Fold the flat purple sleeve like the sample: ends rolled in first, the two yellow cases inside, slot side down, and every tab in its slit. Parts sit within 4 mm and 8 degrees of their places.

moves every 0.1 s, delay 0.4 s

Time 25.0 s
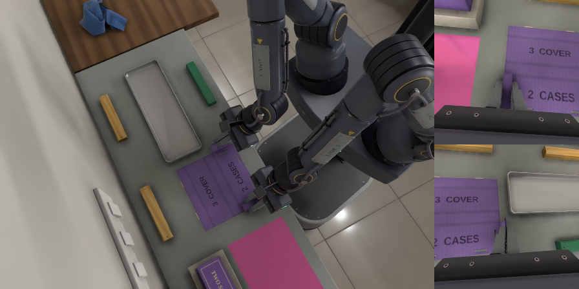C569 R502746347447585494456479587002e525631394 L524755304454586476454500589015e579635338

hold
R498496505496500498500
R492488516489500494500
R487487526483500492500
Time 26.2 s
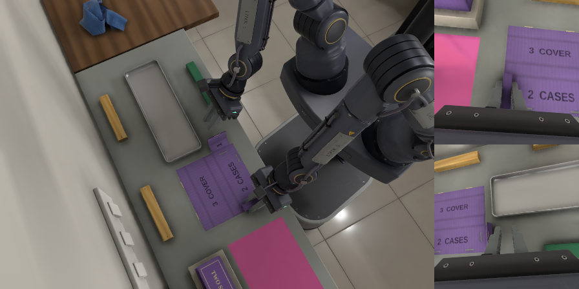C569 R495744361461585466456515588020e525628421 L524755304454586476454500589015e579635338

R510515479508500504500e480514465
R507513486514500507500e493502453
R505509491516500508500e502497453
R504505494515500508500e505496458
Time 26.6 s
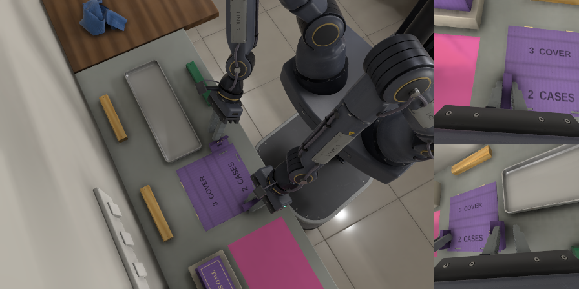C569 R499748354470581449458537583025e513639430 L524755304454586476454500589015e579635338

R503503495515500508500e506497462
R503501496513500506500
R502501497508500503500
hold
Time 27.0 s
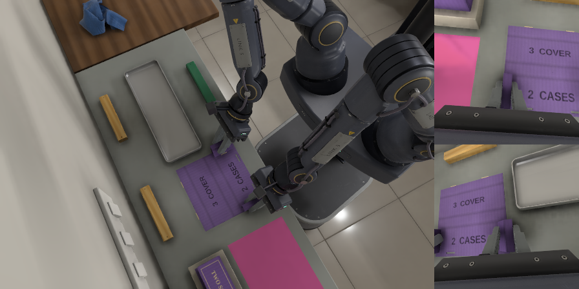C569 R503753346463585462456520588025e508642413 L524755304454586476454500589015e579635338

hold
R500500500500500500497
R500500500500500500496
R500500500500500500508
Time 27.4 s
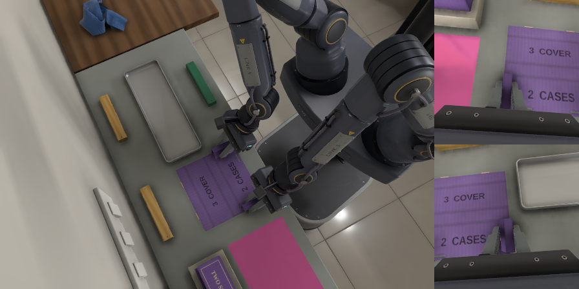C569 R504754344455586477455500589025e510642401 L524755304454586476454500589015e579635338

R500500501500500500497
hold
hold
hold
